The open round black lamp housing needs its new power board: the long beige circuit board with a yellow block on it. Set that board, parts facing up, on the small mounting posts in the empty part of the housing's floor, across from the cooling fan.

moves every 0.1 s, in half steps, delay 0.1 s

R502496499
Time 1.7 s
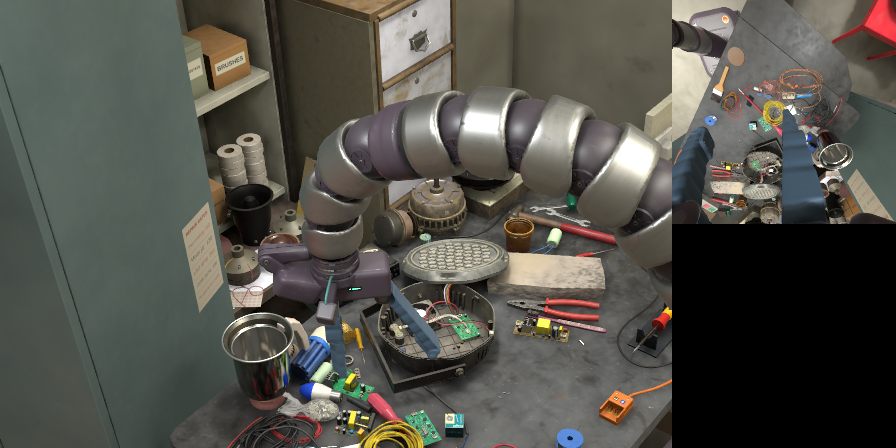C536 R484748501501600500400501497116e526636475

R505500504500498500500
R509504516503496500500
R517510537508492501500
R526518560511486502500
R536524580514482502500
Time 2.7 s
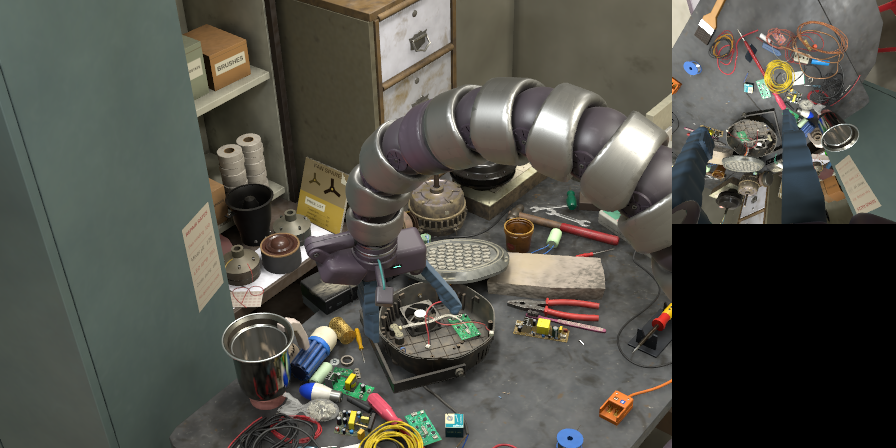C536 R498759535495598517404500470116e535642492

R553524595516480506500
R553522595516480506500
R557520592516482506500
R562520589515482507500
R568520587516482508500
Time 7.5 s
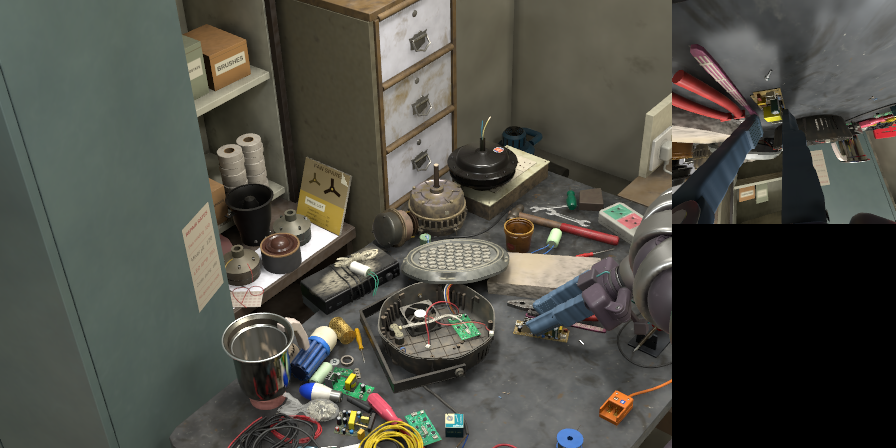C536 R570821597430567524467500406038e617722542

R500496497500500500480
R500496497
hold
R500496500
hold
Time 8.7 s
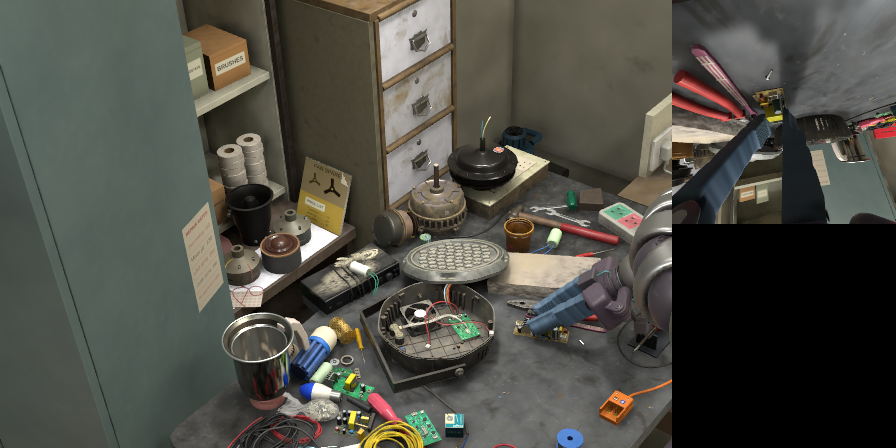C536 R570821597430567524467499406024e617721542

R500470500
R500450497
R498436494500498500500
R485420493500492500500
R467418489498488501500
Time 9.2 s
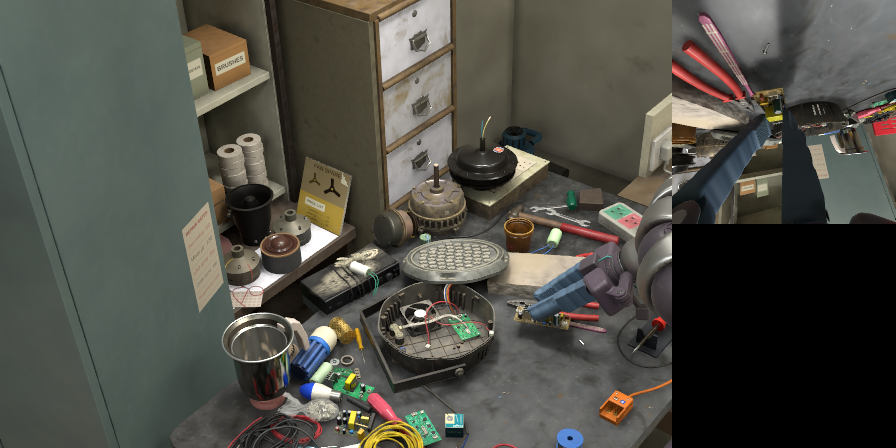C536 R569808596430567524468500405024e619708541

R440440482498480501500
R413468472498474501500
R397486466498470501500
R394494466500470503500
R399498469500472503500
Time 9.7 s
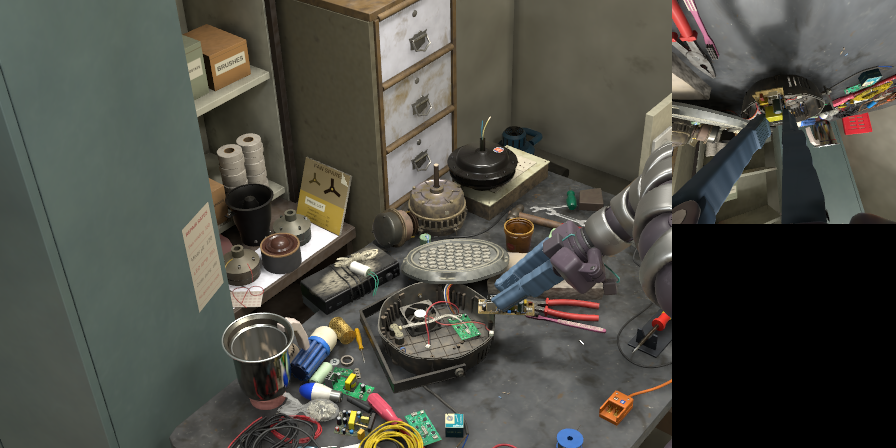C536 R547800590426567506491498400024e606703545

R398498468500472503500
R401500465500472503500
R407498471501474502500
R431498476501482502500
R461498484501490502500
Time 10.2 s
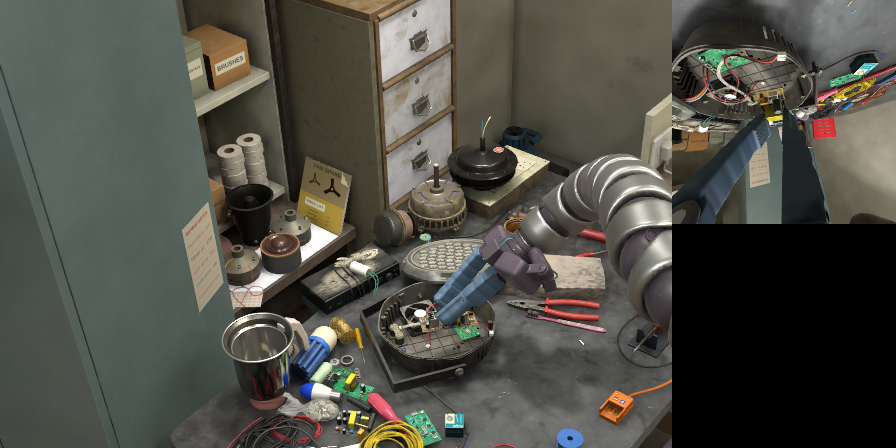C536 R522801582427567487515498401024e588708549

R485496493
R495496496500498500500
R499496498
hold
hold
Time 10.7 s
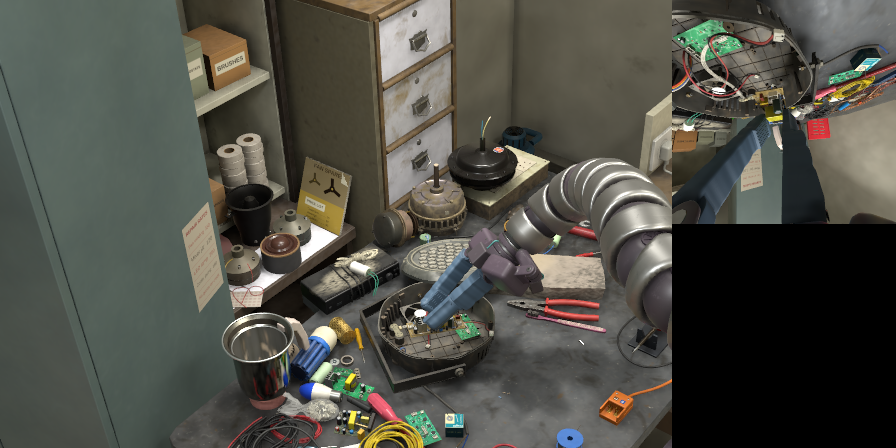C536 R519801581427567485518498402024e586709549

hold
hold
hold
R503496498
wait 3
R502504499
R503516498
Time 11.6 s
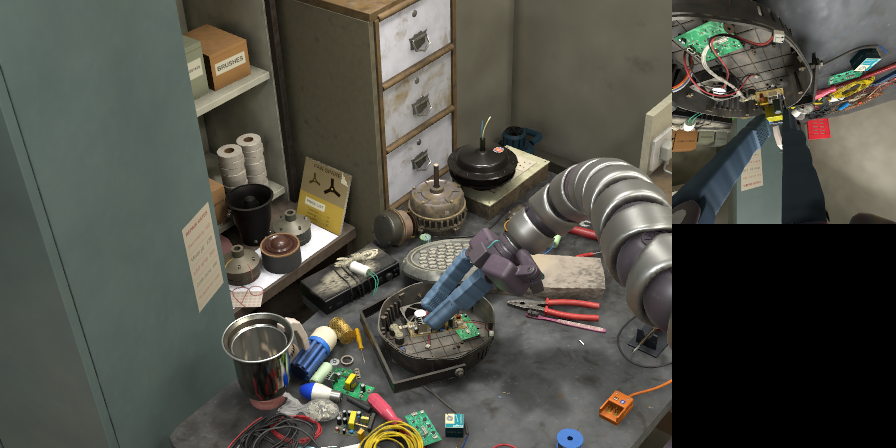C536 R519801581427567485518498402024e586710549

R503534498
R503548498
R503552498
R503546498
R502534499
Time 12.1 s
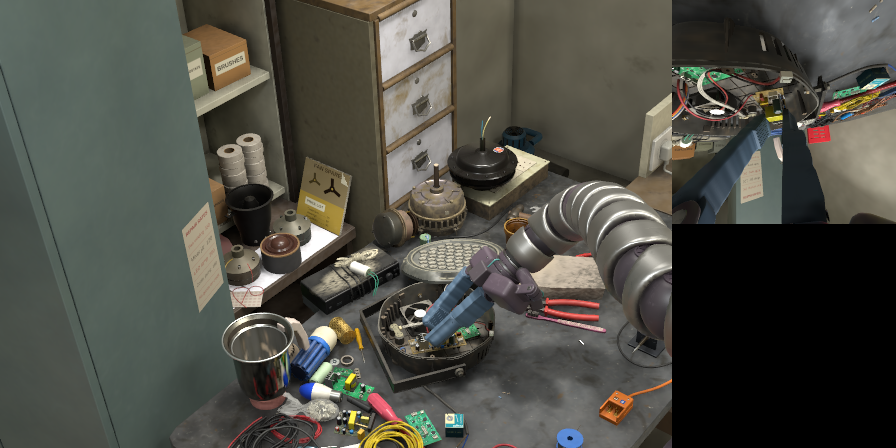C536 R520813581427566485518497402024e586722549

R503530498e508528504
R502520499e513518511
R503508500
R502502499
hold
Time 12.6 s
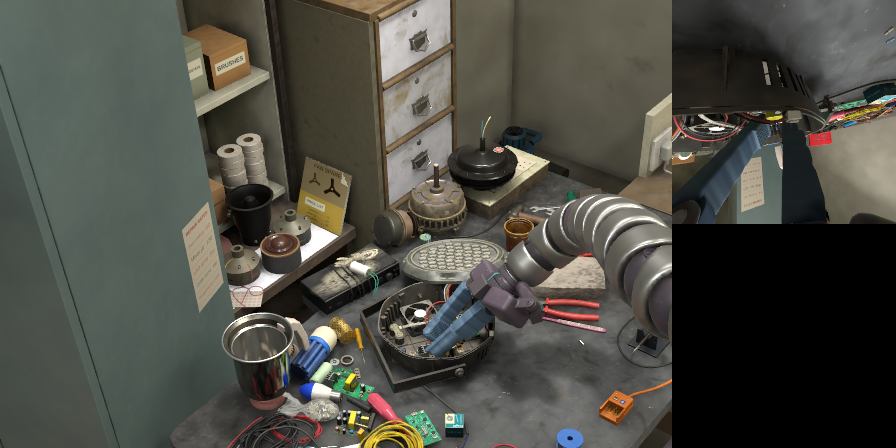C536 R520819581427566485518498402024e587727550

hold
R500498497500500500510
R502498499500500500509
R502496499
hold
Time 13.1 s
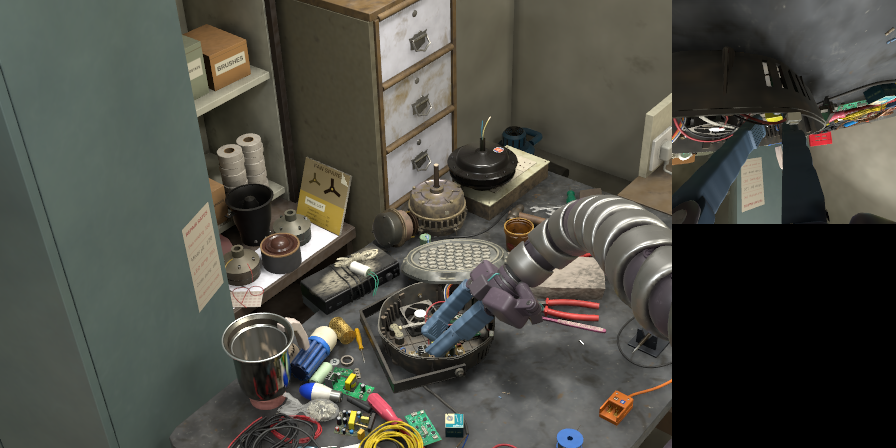C536 R520819581427566485518497402033e587727550

R500494497
R504488495
R505474494
R508452494
R515434494
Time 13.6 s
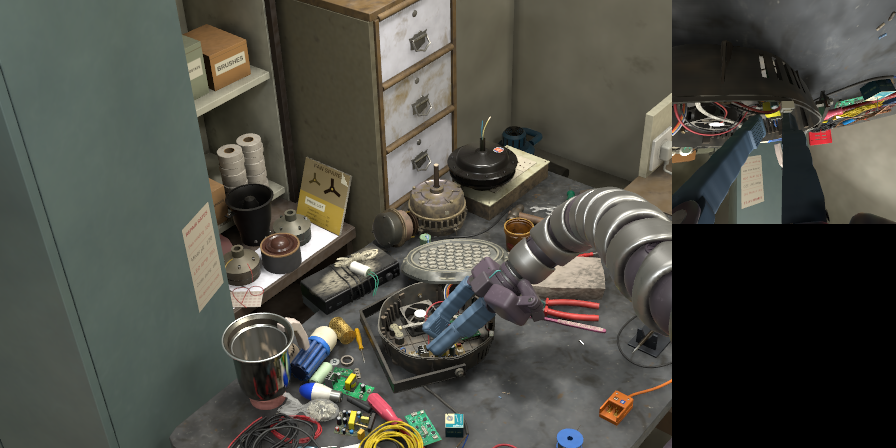C536 R521814581427566486517498401033e588720550

R529418489
R539412486499498498540
R545414484499498498540
R545424487498498501540
R533448488
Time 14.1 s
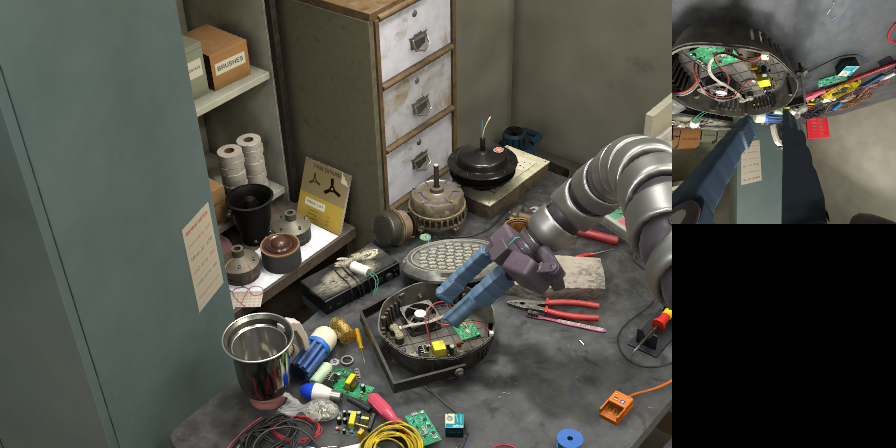C536 R530793577426566486517498401070e597697549

R520466493
R509486496499498498500
hold
hold
hold
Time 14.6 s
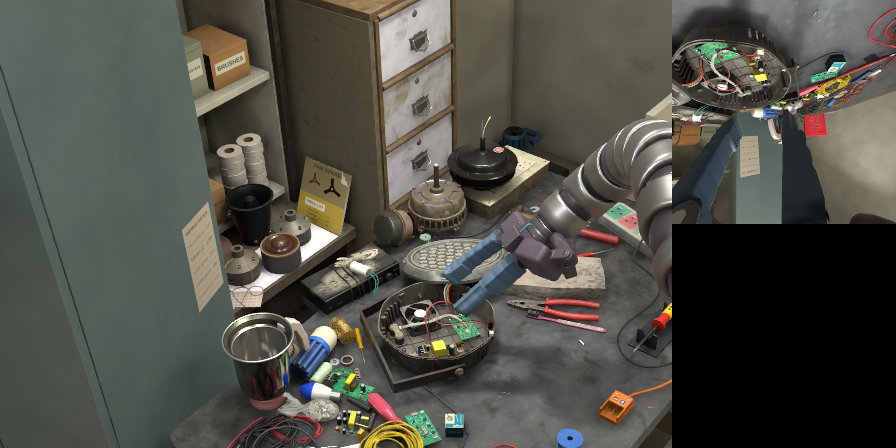C536 R533789576427567485518498402075e599693548

hold
hold
hold
hold
hold
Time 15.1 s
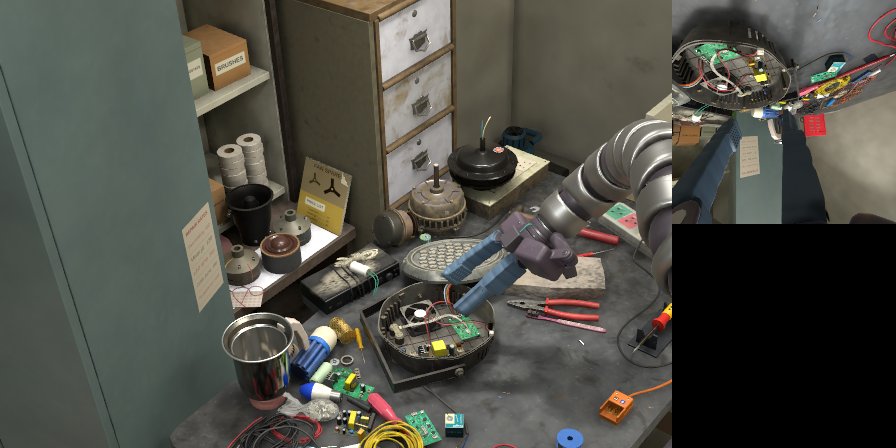C536 R533789576427567485518498402075e599693548

hold
hold
hold
hold
hold
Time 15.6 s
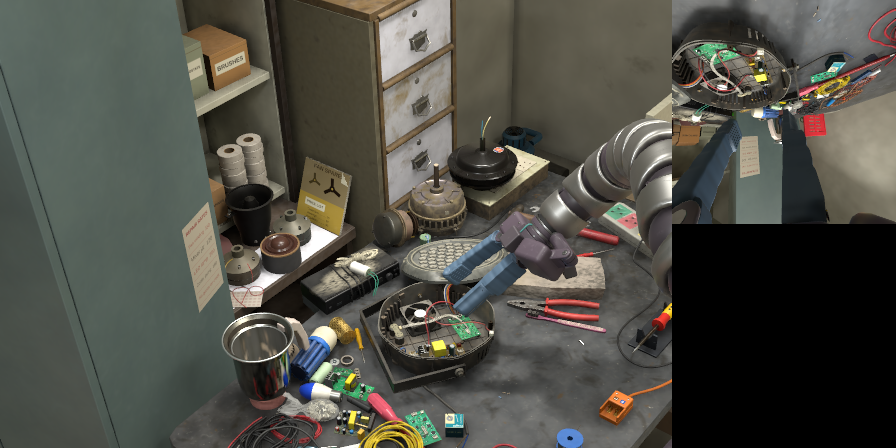C536 R533789576427567485518498402075e599693548

done
